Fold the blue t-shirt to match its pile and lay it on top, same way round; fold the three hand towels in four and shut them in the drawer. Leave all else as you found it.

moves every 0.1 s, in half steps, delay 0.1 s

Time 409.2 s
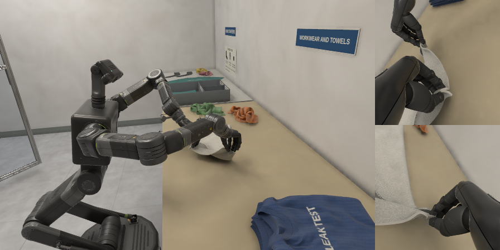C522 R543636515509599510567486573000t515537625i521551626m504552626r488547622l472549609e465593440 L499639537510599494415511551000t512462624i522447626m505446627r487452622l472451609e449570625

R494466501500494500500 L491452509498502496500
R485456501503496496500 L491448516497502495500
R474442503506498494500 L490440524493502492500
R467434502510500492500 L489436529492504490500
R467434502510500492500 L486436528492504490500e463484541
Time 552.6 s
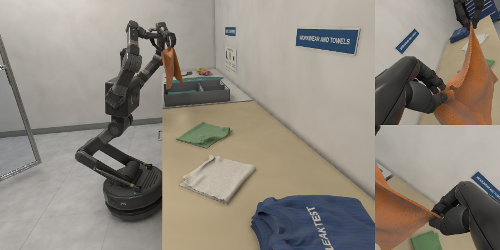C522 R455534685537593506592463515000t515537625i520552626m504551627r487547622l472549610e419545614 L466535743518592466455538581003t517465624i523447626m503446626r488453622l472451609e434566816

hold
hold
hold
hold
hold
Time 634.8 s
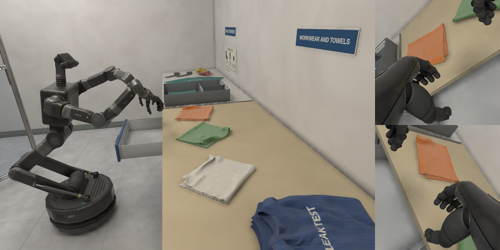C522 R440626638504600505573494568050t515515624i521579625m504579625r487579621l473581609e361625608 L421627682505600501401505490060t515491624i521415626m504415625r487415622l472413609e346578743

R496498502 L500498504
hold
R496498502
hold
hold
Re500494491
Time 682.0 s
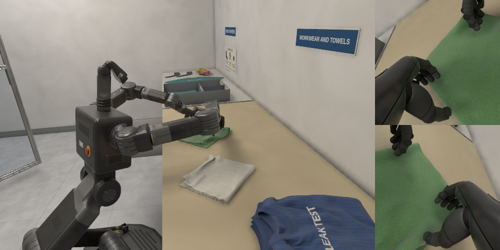C522 R534652597501600505531495595060t515509624i521584626m504584625r487585621l473587609e516595493 L499652624504600503415505447060t515491624i521416625m504415625r487415621l472413610e403591637

R496528497 L497528499
R497526499 L497528499
R500526500 L498524501
R497518499 L497518499
hold
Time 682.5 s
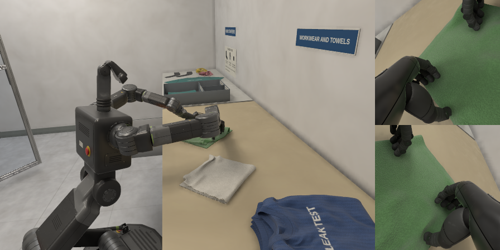C522 R534657597502600505531495595060t514509624i521584626m504584625r487585621l473587609e516598494 L499658624504600503415505447060t515491624i521416625m504415625r487415621l472413610e403594638

hold
L500506500
hold
Rt501507500i500495500m500494500r500494500l500495500 Lt500494500i500506500m500505500r500506500l500504500
Rt501512500i500489500m500489500r500489500l500489500 Lt500488500i500512500m500511500r500511500l500510500
Rt501513500i500488500m500488500r500488500l500489500 Lt500487500i500512500m500512500r500512500l500510499
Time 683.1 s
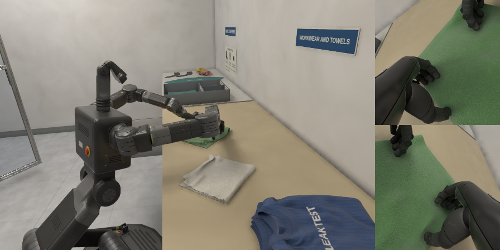C522 R533657597501600505531495595057t514510624i521581626m504581625r487582621l473583610e516598494 L499658623504600503415505447056t514490624i521419625m504418625r487418621l472416610e403595637

Rt501512500i500488500m500488500r500488500l500490500 Lt501489500i500512500m500512500r500512500l500509499
Rt501511500i500494500m500495500r500495500l500491500 Lt501490500i500506500m500510500r500505500l500510500
Rt501510500i500494500m500495500r500495500l500496500 Lt501491500i500504500m500505500r500505500l500505500
Rt501502499i500497499m500498499r500494500l500494500 Lt500497500i500504500m500504500r500504500l500505500
Rt501508498i500492498m500495499r500492500l500493500 Lt500497500r500503500
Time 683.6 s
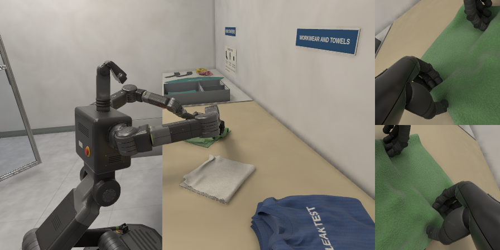C522 R533657597501600505531495595031t514523624i521568626m504569625r487568622l473570609e516598494 L499658623504600503415505447028t515475624i521432625m504432625r487432622l472430609e404595637

Rt502515497i500489498m500493499r500493500l500493500 Li500501500m500501500r500505500l500505500
Rt502516497i500490498m500494499 Lt501490498i499503499m500503499
Ri499493498m500495499r500497500l500498500 Lt502484496i499507498m500505499r500504500l500504500
Rt501508498i499494498m500496499r500497500l500496500 L496504502500500500500t502484496i499508498m500505499
Rt500504499i500495499r500497500 Lm500504499r500503500l500502500
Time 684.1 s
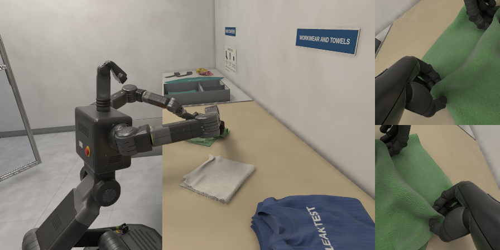C522 R533658597501600505531495595012t516534622i521559624m504562624r487559622l473562610e516598494 L499658623504600503415505447014t516466622i521436624m504436625r487438622l472436609e403595638

Rt500502500i500496500m500497500 Lt500493498l500502500
Rt500499501i500497500r500498500l500498500 Lt500497499i500504499r500503500l500502500
Rt500498501r500498500 Lt500499500i500502500m500502500
Rt500498501i500498500m500498500r500497500l500498500 Lt500502500m500501500
Rt499497501 Lt500502501i500501500l500501500
Rl500498500 L496504500t500502501m500501500
Rr500498500 Lt500502501
Rt499497501i500499500m500498500 Lt500502501i500500501r500502500
Lt500503501
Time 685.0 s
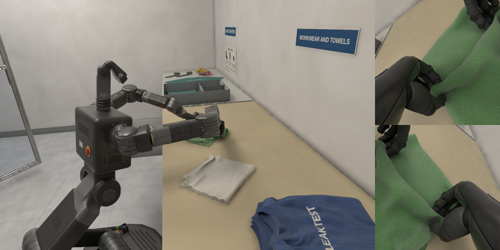C522 R533658597501600506531494595012t516532623i521558625m504560625r487554622l473555610e516598494 L499658623505600503415506447015t515467624i521437625m504437625r487441622l472440609e403595638

Ll500501500
Rl500499500 Lr500502499
Rr500499499 Lt500501500
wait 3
Rt500502500i500497499m500497499 Lt500497500i500502499m500502500
Rt500508499i500494498m500496499 Lt500492498i500505498m500504499
Rt501513496i499491497m500494498 Lt501486496i500508498m500505499
Rt501514496i499490497r500499500 Lt501486496i500508498m500505499l500501500
Rt501514496m501494498r500498500l500499500 Lt501487496r500501500
Ri500490497 Li499509498m500505499r500502500l500502500
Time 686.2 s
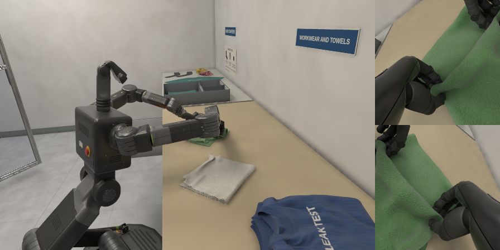C522 R533658597501600506531494595008t516534623i521557625m504558625r487552621l473554610e516598494 L499658623505600503415506447009t515463623i521439625m504440625r487442621l472441609e403595638

Ri500489497l500498500 Lt501487495i499509497r500503500
Rt501514495m500494498r500498500 Lm500505498
Ri499489496m500493498l500498500 Li500509497l501501500
Rt501515495i499489496 Lm501505498
Rr501498500 Lt502487496
Rt501516495i499489496
Rm500493497l500499500
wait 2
R501500497 L496496500
R500492496 L496488500
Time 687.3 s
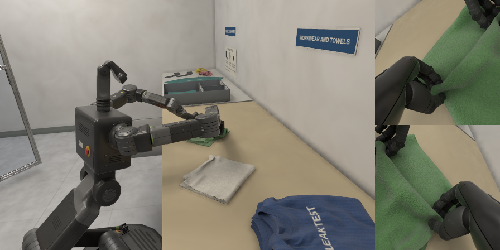C522 R533657597502600506531494595007t516534624i521556626m504556625r488549622l473550610e516598494 L499658623505600503415506447008t515463623i521440625m504441625r487444622l473443609e403595638

R498484496i499488496 L498482501
R498476496 L498476501
R499466498r500499500 L497466499r500501500l500501500
R499460498t501517495r500498500l500499500 L497460499i499509497e498476496
R499456498 L497456499
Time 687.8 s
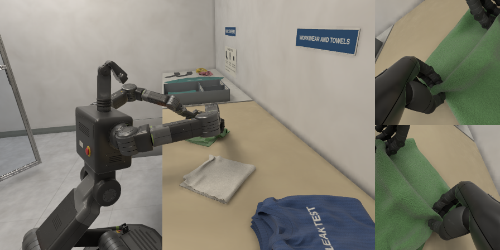C522 R534652597501600505531495595007t516534624i521555626m504555625r488549622l473550610e516596493 L499652623504600503415505447007t515463623i522440625m505441625r487445622l473444609e402591637

R499456498e496478502 L497458499t502487495
R499456498t501518494i499487495m501493497e496478502 L497456499
R497460499e496482502 L498460501
R497474499 L498474501
Rm500493497
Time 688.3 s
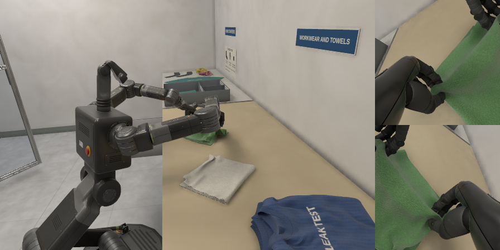C522 R533642597501600505531495595006t516534624i522555626m505555626r488548622l473550610e516591493 L499642624504600503415505447007t515462623i521440625m505441625r487445622l473444609e401586637

L497498499
hold
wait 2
R499482498 L497482499
R499466498 L497466499
R499454498 L498456501
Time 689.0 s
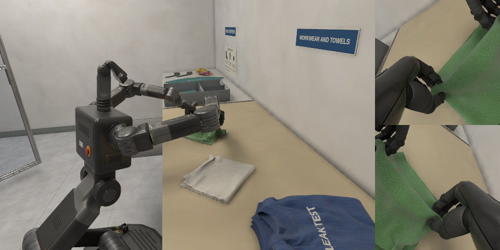C522 R534640597501600505531495595006t516534624i522555626m504555626r488548622l473550610e516590493 L499640623504600503415505447007t515462623i521440625m505441625r487445622l473444609e401585637

R499456498 L498456501
R501456497 L497458499
R501460497 L497460499
R499474498 L497474499
hold
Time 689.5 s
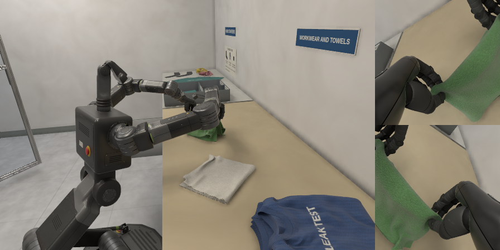C522 R534630596501600505531495595006t516534624i522555626m504555626r488548622l473550610e515586493 L499630624504600503415505447007t515462623i521440625m505441625r487445622l473444609e401581636

hold
hold
hold
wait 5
R499482498 L497482499e502486495
R499466498 L497464499
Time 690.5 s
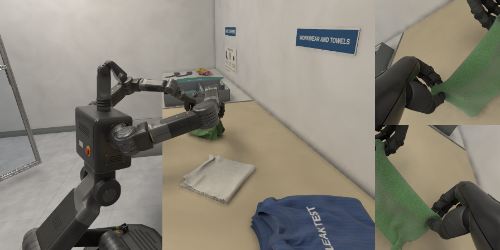C522 R534629596501600505531495595006t516534624i522555626m504555626r488548622l473550610e515586493 L499629623504600503415505447007t515462623i521440625m505441625r487445622l473444609e401580636

R497454499e493478504 L497452499
R496456497 L497456499
R499458498 L497458499
R499458498 L498460501
R499472498 L497474499
